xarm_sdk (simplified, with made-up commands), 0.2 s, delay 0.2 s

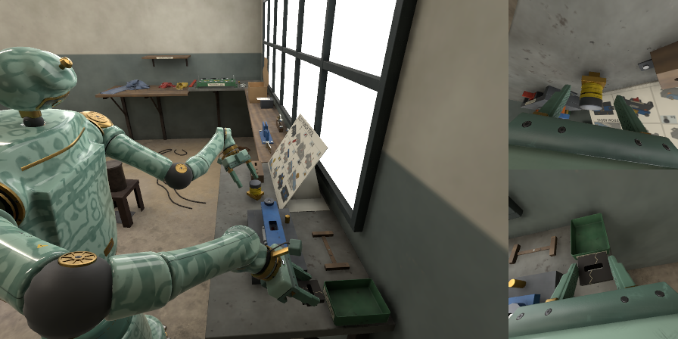R 701 -220 87, 76 1 -65, 2 -100 1, 54. L 586 327 66, 46 -47 -75, 77 63 7, 78. Base. Camera 545 -629 615, 6 88 -46, 100 -7 0
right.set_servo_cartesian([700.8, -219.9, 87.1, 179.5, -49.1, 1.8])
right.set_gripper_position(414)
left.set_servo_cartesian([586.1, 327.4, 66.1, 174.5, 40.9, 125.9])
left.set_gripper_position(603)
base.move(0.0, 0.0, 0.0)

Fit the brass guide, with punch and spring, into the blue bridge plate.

right.set_servo_cartesian([700.5, -219.8, 88.1, 179.5, -49.3, 1.8])
right.set_gripper_position(336)
left.set_servo_cartesian([582.1, 327.4, 81.6, 166.0, 28.6, 111.2])
